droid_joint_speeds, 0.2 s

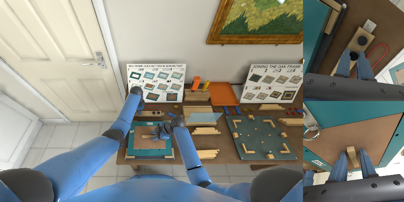R joints -14 -4 99 33 -86 -76, 398 -16 44, 0 55 -83, -100 0 0, 31. L joints -14 29 57 0 -87 -56, 588 89 31, 0 0 -100, 94 34 0, 19. Torso joints 713. Base. Head 0 55. Camera 100 0 858, 58 0 -82, 0 -100 0

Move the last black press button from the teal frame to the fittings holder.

[0.00, 0.00, 0.00, 0.00, 0.00, 0.00, 0.67, 0.00, 0.03, -0.18, 0.00, 0.15, 0.00, 1.00, 0.000, 0.000, 0.000, 0.00, 0.00, 0.00]
